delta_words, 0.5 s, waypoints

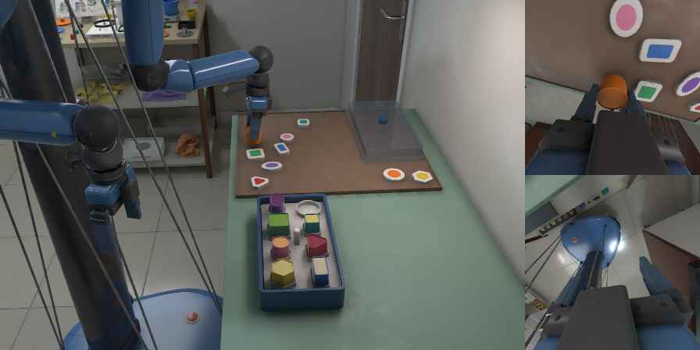R -289 627 751, 0 100 0, -23 0 -97, 94. L -52 740 1326, -13 99 -2, 17 1 -99, 50. Base. Camera 793, -2 56 83, 100 3 0

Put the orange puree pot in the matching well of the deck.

R right 0 L right 66 up 46 near 180 cw 15 close 11 B500500500
